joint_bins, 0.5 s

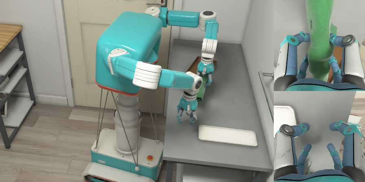R joints 113 74 -116 124 -79 62 96, 391 -283 88, 0 -2 -100, -83 56 -1, 55, tips 0 -34 124, 35 0 123, 0 35 123, -35 0 123. L joints 98 25 -74 91 -85 90 -48, 422 -8 125, 0 0 -100, -69 -72 0, 42, tips 0 29 124, 28 0 123, 0 -27 123, -27 0 123. Torso joints 333. Base. Camera 514 -1454 1114, -24 76 -60, 95 32 2

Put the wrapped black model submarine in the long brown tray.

128 128 128 128 128 128 128 113 128 128 128 128 128 128 128 128 128 128 128 128 107 194 133 182 127 128 94 56 128 128 128 128 128 128 128 128 128 128 128 128 128 128 128 128
